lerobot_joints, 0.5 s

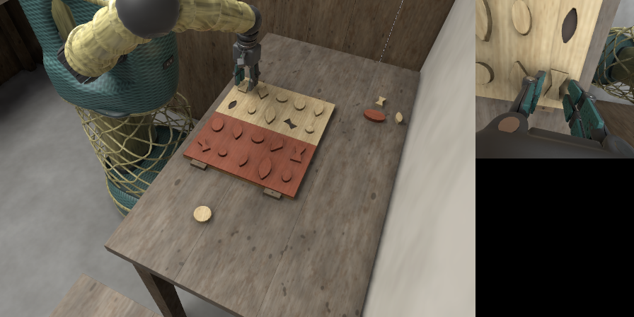R joints 131 16 63 128 -64 -58 9, 470 82 50, 1 0 -100, -100 8 -1, 44. Torso joints 476. Base. Camera 906 -813 852, -29 55 -78, 88 47 0
{"j1.pos": 130.5, "j2.pos": 16.2, "j3.pos": 62.9, "j4.pos": 127.9, "j5.pos": -64.1, "j6.pos": -58.1, "j7.pos": 9.4, "grip.pos": 39, "t1.pos": 475.6, "forward.pos": 0.0, "left.pos": 0.0, "turn_left.pos": 0.0}

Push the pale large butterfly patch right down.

{"j1.pos": 130.4, "j2.pos": 16.4, "j3.pos": 63.2, "j4.pos": 127.5, "j5.pos": -63.2, "j6.pos": -58.8, "j7.pos": 8.1, "grip.pos": 3, "t1.pos": 475.7, "forward.pos": 0.2, "left.pos": 0.0, "turn_left.pos": 0.0}
